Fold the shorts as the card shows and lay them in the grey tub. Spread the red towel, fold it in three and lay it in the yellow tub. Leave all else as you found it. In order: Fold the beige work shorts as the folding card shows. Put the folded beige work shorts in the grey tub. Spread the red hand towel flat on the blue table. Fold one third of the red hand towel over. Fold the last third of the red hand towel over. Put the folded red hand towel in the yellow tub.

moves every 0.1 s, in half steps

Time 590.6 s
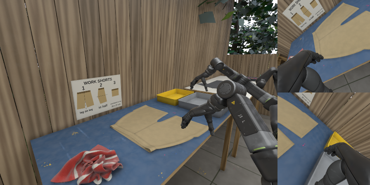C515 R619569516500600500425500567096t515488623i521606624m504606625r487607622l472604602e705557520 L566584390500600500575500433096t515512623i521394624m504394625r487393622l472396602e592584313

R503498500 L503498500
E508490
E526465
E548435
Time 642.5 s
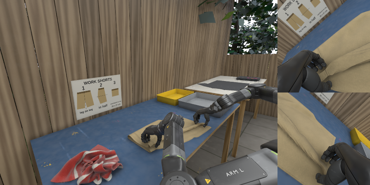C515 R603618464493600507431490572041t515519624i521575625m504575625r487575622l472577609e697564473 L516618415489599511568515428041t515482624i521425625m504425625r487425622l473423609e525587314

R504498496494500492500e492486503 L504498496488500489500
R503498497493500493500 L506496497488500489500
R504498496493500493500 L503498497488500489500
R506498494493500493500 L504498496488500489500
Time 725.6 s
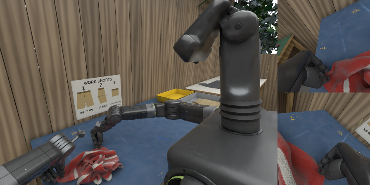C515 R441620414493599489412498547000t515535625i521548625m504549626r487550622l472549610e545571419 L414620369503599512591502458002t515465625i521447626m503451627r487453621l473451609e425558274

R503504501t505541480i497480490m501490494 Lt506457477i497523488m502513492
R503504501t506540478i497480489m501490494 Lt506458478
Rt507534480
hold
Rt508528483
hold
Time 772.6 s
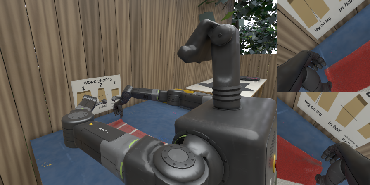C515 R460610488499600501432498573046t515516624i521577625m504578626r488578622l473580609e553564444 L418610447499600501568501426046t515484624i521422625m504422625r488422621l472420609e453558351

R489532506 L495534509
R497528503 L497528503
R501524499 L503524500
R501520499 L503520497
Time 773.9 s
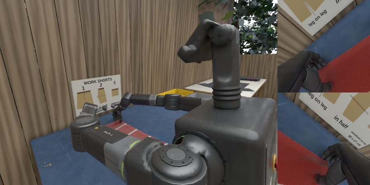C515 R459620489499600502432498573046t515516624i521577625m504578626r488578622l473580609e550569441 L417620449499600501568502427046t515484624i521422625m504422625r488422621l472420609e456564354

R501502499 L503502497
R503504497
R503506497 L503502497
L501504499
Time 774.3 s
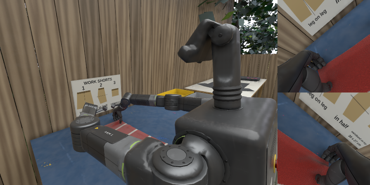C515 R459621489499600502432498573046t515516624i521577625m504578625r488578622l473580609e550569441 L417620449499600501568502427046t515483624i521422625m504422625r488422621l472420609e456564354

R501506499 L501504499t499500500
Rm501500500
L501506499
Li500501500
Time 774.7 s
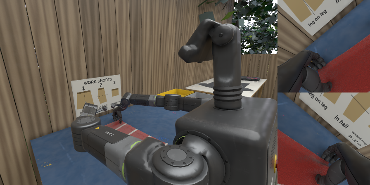C515 R459621489499600502432498573046t515516624i521577625m504578625r488578622l473580609e549569440 L417620449499600501568502427046t515484624i521423625m504423625r488422621l472420609e456564355

Rt501500500
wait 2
R504506498t501505500i500495500m500495500r500495500l500496500 L501504496t500495500i500505500m500505500r500505500l500504500
L503504494
R506506497500500500500i500495500m500495500r500495500l500496500 L503506494i500505500m500505500r500505500l500504500
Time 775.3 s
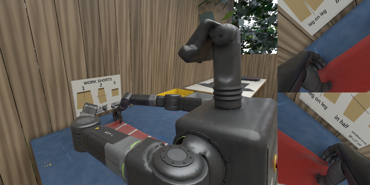C515 R459621489499600502432498573042t515517624i521574625m504574625r488574622l472577609e549569441 L417620449499600501568502427041t515482624i521426625m504426625r488425621l472423609e456564354

Ri500495500m500495500r500495500l500496500 L504504496t500496500i500505500m500505500r500505500l500504500
R504506496t500504500i500495500m500495500r500495500l500496500 Lt500496500i500505500m500505500r500505500l500505500
R504506496t500504500i500495500m500495500r500495500l500496500 L503506494t500496500i500505500m500505500r500505500
R506508497t500504500i500495500m500495500r500495500l500495500 Lt501495500i500505500m500505500r500505500l500505500
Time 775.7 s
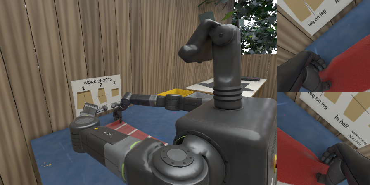C515 R459621488499600502432498573033t514520624i521568625m504569625r488568622l472572609e550569441 L417620448499600501568502427033t514479624i521431625m504431625r488431621l472428609e455564353

R506508497t501504500i500495500m500495500r500495500l500495500 L503504494t501495500i500505500m500505500r500505500l500505500
R506506497t501505500i500495500m500495500r500495500l500495500 L503506494t500495500i500506500m500505500r500505500l500505500
Ri500495500m499495500r500495500l500495500 L503506494t500495500i500506500m500505500r500505500l500506500
R506508497t500505500i500495500m499495500r500495500l500494500 Lt500494500i500506500m500505500r500505500l500506500
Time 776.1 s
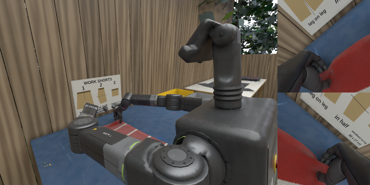C515 R460621488499600502432498573024t515523624i521562625m504563625r488562622l472566609e551569442 L418620448499600502568502427023t515476625i521437626m504437625r488437622l472434609e454564352

Rt500505500i500495500m500495500r500495500l500494500 L503506494t500494500i500506500m500505500r500505500l500506500
R506508497t500505500i500495500m500495500r500495500l500494500 L504504496t500493500i500506500m500505500r500505500l501506500
Rt500506500i500495500m500495500r500495500l500494500 L503506494t500493499i500507499m500505500r500505500l501506500
R504508498t500506500i500494500m500495500r500495500l500494500 L503506494t500493499i500507499m500505500r500505500l500506500
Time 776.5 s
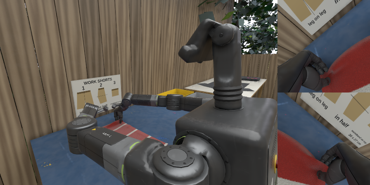C515 R460621487499600502432498573015t515527625i521556626m504557625r488556622l472558610e552570443 L418620447499600502568502427013t515471625i521443626m504443625r488444622l473442610e454564352

R506508497t500507500i500494500m500495500r500495500l501494500 Lt500492499i500507499m500505500r500505500l500506500
R506508497t501502500i500494500m500494500r500494500l501494500 L503506494t500498499i500506499m500506499r500505500l500506500
R506508497i500493498m500494499r500494500l500494500 Li500507498m500506499r500505500l500505500
R506508497m500493499 L503506494t501492498i499504498m500503498r500505500
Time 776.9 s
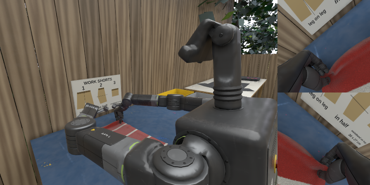C515 R460620487498600502432498573008t514528625i521550626m504552626r487549622l472551610e553570443 L419620447499600502568502427009t515471625i522448626m504446626r488450622l472449610e453564351

R507508496t501510498m501497498 L505506494t501482496i499508497m501504498
Rt502520495i499493497m501496497 Lt502474492i498511496m501505497
R507508496t503528491i498489495m501494496 L505506494t502473491i499513495m501507497
R507508496t503529490 L504506493m500508496
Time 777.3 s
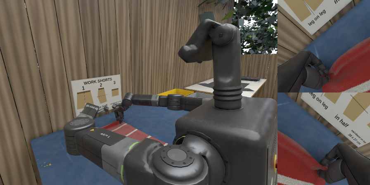C515 R461620486498600502432498573004t514530625i521547624m504551625r487547622l472549610e554570444 L419620447498600502568502426004t517465624i521448626m504445626r488453622l472451610e452564350

Ri499488495m500493497 L504506493t501476491i499514494
R507510496 Lm501509496
L504506493
R508508497m501492497
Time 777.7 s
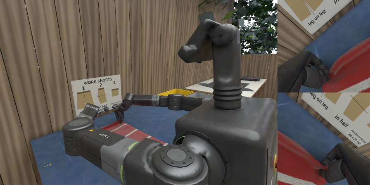C515 R461620486498600502432497573003t513532624i517548625m503551625r487547622l472549610e555570444 L420620446499600502568502427002t517465624i521448626m504446626r488453622l472451610e452564349

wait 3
R504510498
hold
hold
R504508498
R506506497 L503502494
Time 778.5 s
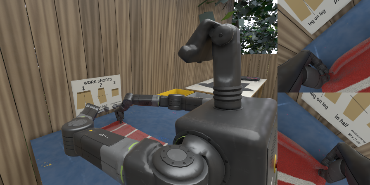C515 R461620486498600502432497573003t513531625i517548625m503551626r487547622l472549610e555570444 L420620446498600502568502427002t517464624i521448626m505446626r488453622l472451610e451564349

R506502497 L503498494
R508498497500500500500 L504496493500500500500
R508494497 L505490494
R508490494 L507484493501500501500
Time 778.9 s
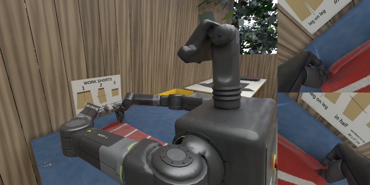C515 R462620485498600502432497573003t513532625i517548625m503551626r487547622l472549610e557570445 L420619445499600502568502427000t517460623i521452624m505446626r488453622l472451610e450563348

R507484493501500501500t505527491i502486494 L507482490t501481492m500509496
R508480494 L507480490501500501500
R510478493501500501500 L510476490501500501500i499511495
R510478490501500501500m502491495 L511474488501500501500
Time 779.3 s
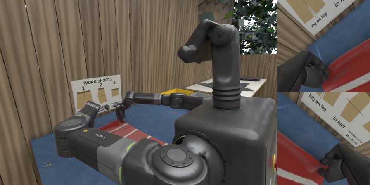C515 R463616484497600503432496573002t514533625i522549625m503551627r487547622l472549610e559569447 L422615443497600503568504427000t516460623i521451625m504447626r488453622l472451610e448561345

R511478488501500501500t503527490 L512474487501500501500
R514476488503500503500m501490495 L514476485503500503500
R515476487 L514476485503500503500
R515480487503500503500 L516478483503500503500
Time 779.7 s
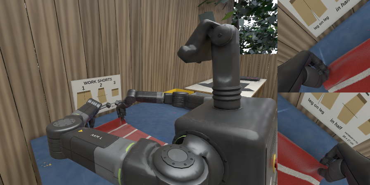C515 R466612482496600505432494573002t515533625i522549625m503551627r487547622l472549610e563568449 L424610441496600505568506427000t516459623i523452625m504447626r488453622l472451610e446558341

R515482484504500504500 L518478481504500504500
R518482481504500504500 L519480480504500504500
R519482480504500504500 L521480478504500504500e489486479
R519482480504500504500 L522480477504500504500
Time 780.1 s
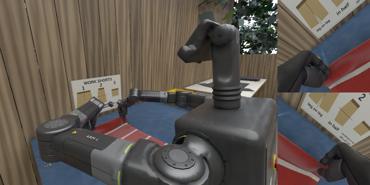C515 R469608478493599508432489573002t515533625i522549625m503551627r487547622l472549610e569567452 L428606437493599508567511427000t516459623i523452625m504447626r488453622l472451610e443556335

R521484478504500504500 L522480477506500505500
R521484478506500505500e524496509 L522482477506500505500
R522486477506500505500e524496509 L523484475504500504500
R522488477504500504500e523498508 L523486475504500504500
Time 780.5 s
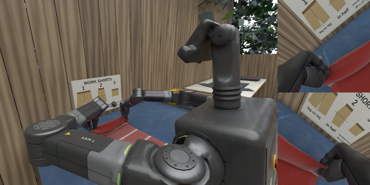C515 R473605474489599513433483572002t515533625i522549625m502551627r487547622l472549610e575567454 L432602432489599512567517428000t516459623i523452625m504447626r488453622l472451610e440554329

R522492477504500504500 L523490475504500504500
R521492478504500504500 L522492477504500504500
R521496478504500504500 L522496477504500504500
R521498478504500504500 L522498477506500505500
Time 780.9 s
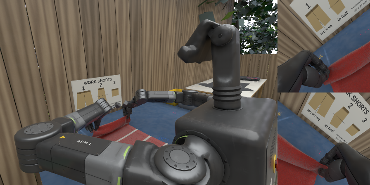C515 R477604470486598516434479572002t515533625i522549625m502551627r487547622l472549610e580567455 L437601427486598516566521428000t516459623i523452625m504447626r488453622l472451610e439554325

R521500478504500504500 L523502475506500505500
R521504478506500505500 L523506475504500504500
R522508479506500505500 L523510475504500504500e497504486
R521510478506500505500 L525510477504500504500
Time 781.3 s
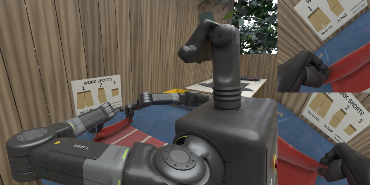C515 R481605465482596520434473571002t515533625i522549625m502551627r487547622l472549610e584570456 L441602422482596520566527429000t516458623i523452625m504447626r488453622l472451610e438556321

R521510478506500505500 L525512477506500505500
R522514477504500504500 L523516475506500505500
R521514478504500504500 L522516477504500504500
R519514480506500505500 L521516478504500504500
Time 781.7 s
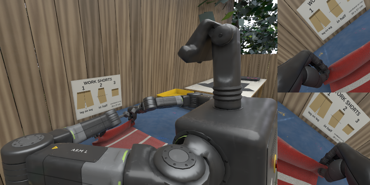C515 R485608461479595523436468570002t515534625i522549625m502551627r487547622l472549610e588573456 L446606418478595524564532431000t516458623i523452625m504447626r488453622l472451610e437559318

R518514481506500505500e516510501 L519518480503500506500
R515514484504500504500e513506501 L515516481503500506500
R515516484503500503500 L516518483504500504500
R515518484503500503500 L515520484
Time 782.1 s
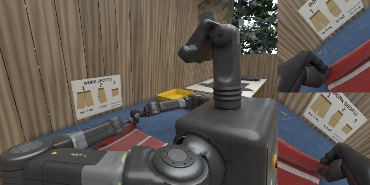C515 R489611458476593527437464569002t515534625i522549625m502552627r487547622l472549610e591575456 L449610414475593527563537432000t516458623i523452625m504447626r488453622l472451610e437562316

R512518487504500504500 L514520485503500503500e501510499
R511518488 L512520487503500503500
R510516490503500503500 L510518490503500503500
R508514491 L508518491503500503500
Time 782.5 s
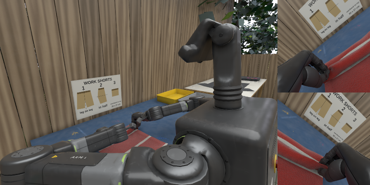C515 R491615455473592529438461568002t515534625i522550625m502552627r487547622l472549610e593578455 L451614411473592529562539433000t516458623i523452625m504447626r488453622l472451610e437565315

R507514493501500501500 L508516491
R505512494503500503500 L507514493501500501500
R505510494 L505510494501500501500
R505508494 L504508496
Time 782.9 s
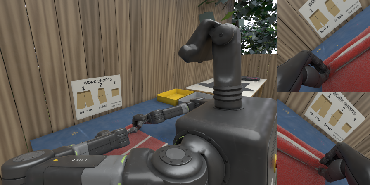C515 R492618454472591530438459567002t515534625i522550625m502552627r487547622l472549610e594580455 L453618410472591530562541433000t516458623i523452625m504447626r488453622l472451610e437567315

R504506496 L503506497
R503506497 L503506497
hold
L501502499500500500500
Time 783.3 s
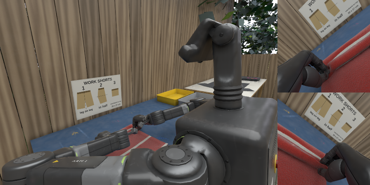C515 R492619454472591531438458567002t515534625i522550625m502552627r487547622l472549610e594581455 L453618410472591530562542433000t516457623i523451625m504447626r488453622l472451610e437568315

hold
hold
R501502499496500496500i497485494m502490495 L501500499496500496500
R503500497491500492500t502517494i498494497m502498497r499506501l499506501 L501498499491500492500t501493496i498505498m500502497r499493501l499494501
R503500497488498489500t501500499i499511501m501510499r499516501l498518501 L503498497490500490500t500510501i499489501m500489499r499484501l498483501
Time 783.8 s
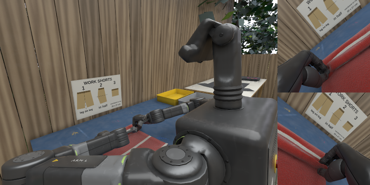C515 R492619454474592528438462568003t516533625i524549625m503552627r487548622l472550610e594580455 L453618410474593528563538432000t516457622i523451625m504446626r487452622l472450610e437567315

R503498497488498489500t499488499i499524501m501524500r499524500l499525500 L503498497490500490500t499522502i498478501m500482500r499476500l500478500
R503498497490500490500t500484500i499523500m500520500r500518500l501521499 L503498497488500489500t499524502i499478500m500485499r500482500l501482499e499482507
R503496497490500490500t500485500i498519498m501515499r501508499l502511499 L503496497490500490500t500516501i498478498m500484499r501491499
R503496497490500490500t500489500i498507499m500504499r501506499l502505499e492482503 L503496497490500490500t500508500i498485498m500489499r501494499l501493499
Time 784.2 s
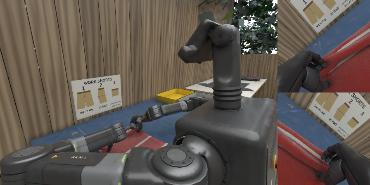C515 R493619453482596519434474571039t515522624i521575625m504575626r487570622l472575610e593578455 L454619409482596519565526429038t515478624i521426624m504425625r487429622l472427610e437564316

R503496497490500490500t500491500i499501499 L504496496490500490500t500505500i498489498
R504496496490500490500t500493500i500498500m500499500 L506496497490500490500i499498500m500501500
R504498496490500490500 L504498496490500490500t500498500i500498501m500499500
R504498496490500490500t500498501 L503498497490500490500t501487498i501505501m500502500
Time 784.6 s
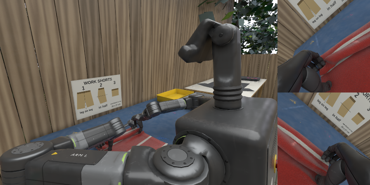C515 R494619452488599513433483572045t515515624i521575625m504575625r487575621l473577609e591575456 L454618408488599513567517428046t515482624i520420624m504422625r488426621l472423609e437562316

R504498496490500490500t500500501 L504498496490500490500t502478496i501509500m500503500
R504498496490500490500t500501501 L504498496490500490500t502477494i500512499m500506499
R504498496490500490500t500507499i500497500m500498499r500496500l500495500 L504500496490500490500t501485496i500509499r500501500l500501500
R505500494490500490500t501517497i500493499m500495499r500494500l500494500 L505500494490500490500t498518504i500498501m500502501r500499500l501500500
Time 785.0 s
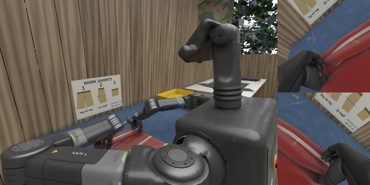C515 R495619451496600504432495573040t515518624i521573625m504574625r487573621l473574609e590574456 L455619407496600504568505427014t517457619i521430624m504426624r488426621l472423609e437561317

R507500493490500490500t501523495i500489498m500493498 L507502493490500490500i501495502
R511500488493500493500t501515497i500492499m500494499r500495500l500496500 L511502488493500493500i501494502r500499500
R514500485t500504500i500496500m500496500r500496500l500495500 L515502484t500509501
R515500484499500499500t499496502i500500501m500497501r500495500l500495500 L516502480497500497500l499500500
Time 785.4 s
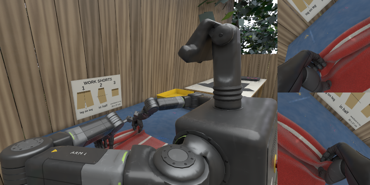C515 R497619448500600499432501573016t516535622i521564624m504568624r487566621l472568609e589573456 L458618405500600500568500427041t515480624i521424626m504424626r488425621l473423609e437560317

R515498484t499494502r500495500l500495500 L515502481
R516498483497500497500m500497500r500496500l500496500 L516504483497500497500
R516500483t500497501r500497500l500497500 L516504483e500496500
R515500484t500497501m500498500 L518504481497500497500i500501500m500503500
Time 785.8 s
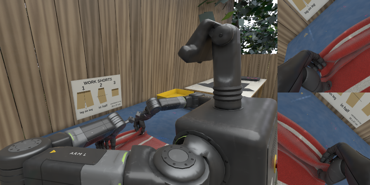C515 R500619445502600498432502573020t516530623i520564624m504566625r487561622l472563609e591573456 L461618402501600499568498426042t515481624i521424626m504424626r488425621l472423609e437560316

R515500484499500499500l500499500 L518504481
R515498484497500497500t499498501r500499500l500499500e501490501 L516504483497500497500
R515498484i500501501e504494501 L515504481494500497500
R514498485499500499500r500499500l500499500e504498501 L515502481i500501500
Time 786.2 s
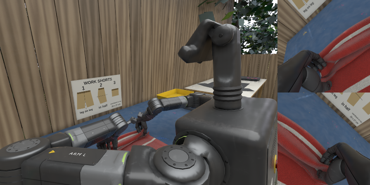C515 R503619442503600497432504573022t515528624i520564625m504565625r487560622l472562609e592573457 L464618398503600497568496427041t515481624i521425626m504425626r488425621l472423609e436559315

R514498485499500499500i500500501m500498500r500499500l500499500 L515502481m501503499
R514494485r500498500l500498500 L516500483i500501499
R515490484 L516496483
R515488484i501500500m500498500r500498500 L514492483
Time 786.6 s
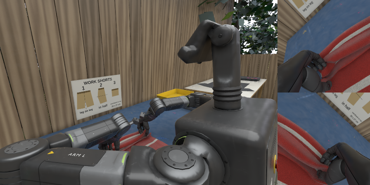C515 R506618439503600496432505573021t515528624i520564625m504564625r487559622l472560609e593572457 L467618395503600496568495427040t515481624i521426625m505427625r488425621l472423609e436559314

R514484485t500501500m500498500l500499500 L512486484i499500500m500501500
R511478491i500499500 L507478490
R508470494501500501500 L501472496501500501500m499499500
R510464495503500503500i500499500m500499500r500499500l500499500 L497464497503500503500
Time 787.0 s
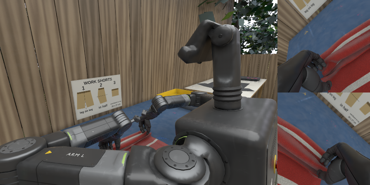C515 R508613437503600497432504573019t515528624i521563625m504562625r487558622l472560609e594571457 L468613393502600497568496427040t515481624i520426625m504427625r488425621l472423609e436558313

R511462497503500503500t500499500i500503500m500504500r500509500l500508500 L497460497503500503500i501500500m500498500
R511462497503500503500t500494500i500508500m500510500r500513500l500511500 L497460497503500503500m500499500e498476490
R510462495504500501500t500491500i500511500m500511500l500511500 L494462497503500503500e500476492
R508462494m500509500r500509500l501510500 L494464497503500503500
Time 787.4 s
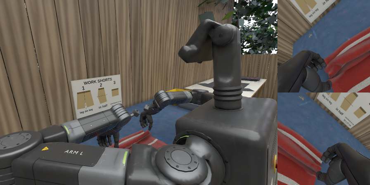C515 R510605437501600500432501573035t515522624i521572625m504572625r487570622l472570609e596567458 L466605393500600499568499426040t515481624i521426625m504426625r488425621l472423609e436553311

R507468496501500501500r500506500l501508500 L497468497
R504480498 L499480499
Rl500502500
hold
hold
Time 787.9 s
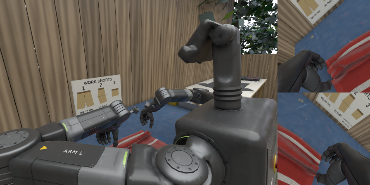C515 R511602437500600500432500573040t515519624i521574625m504575625r487575622l473577609e596566458 L466602393500600500568500427040t515481624i521426625m504426625r488425621l472423609e436551310

hold
hold
B495500500
B483500500
L504496496501500501500 B469500500
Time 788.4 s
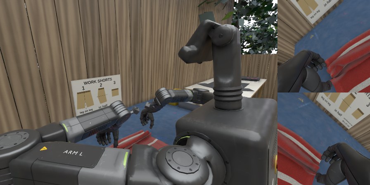C515 R512603435501600499432501573040t515519624i521574625m504575625r487575622l473577609e598566456 L467603392500600499568499426040t515481624i521426625m504426625r488425621l472423609e438551308

B462500499
L507494493 B465500499
B479500500
hold
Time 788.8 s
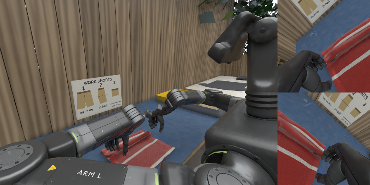C515 R524601423500600501432499573040t515519624i521574625m504575625r487575622l473577609e607565446 L479601379499600501568501426040t515481624i521426625m504426625r488425621l472423609e447551298

hold
hold
hold
hold
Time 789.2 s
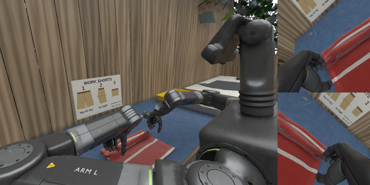C515 R521603425501600499432501573040t515519624i521574625m504575625r487575622l473577609e607566446 L476603382500600500568500426040t515481624i521426625m504426625r488425621l472423609e447551299

hold
hold
hold
R500500500
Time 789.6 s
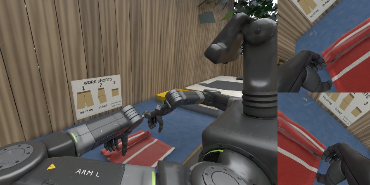C515 R522602425500600500432500573040t515519624i521574625m504575625r487575622l473577609e607566446 L477602381500600500568500426040t515481624i521426625m504426625r488425621l472423609e447551299

R501498499t500499500r500501500 Li500499500m500499500r500499500l500499500
R500498500501500501500t500497500i500503500m500503500r500503500l500503500 L501498499501500501500t500503500i500497500m500497500r500497500l500497500
R497500503503500503500 L500500503503500503500
R493506504506500505500 L497506509506500505500
